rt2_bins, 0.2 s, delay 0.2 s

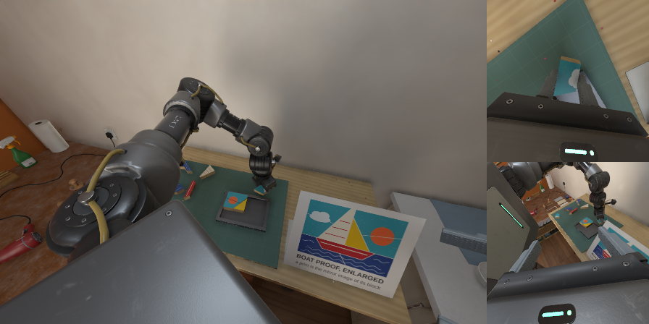R 324 -61 1397, -9 91 -41, 100 9 0, 110. L 526 362 1022, 28 6 -96, -23 -96 -13, 38. Base. Camera 108 60 1630, 51 54 -67, 73 -69 0

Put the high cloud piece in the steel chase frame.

0 128 128 128 128 128 128 0 118 126 127 128 146 88 191 128 128 128
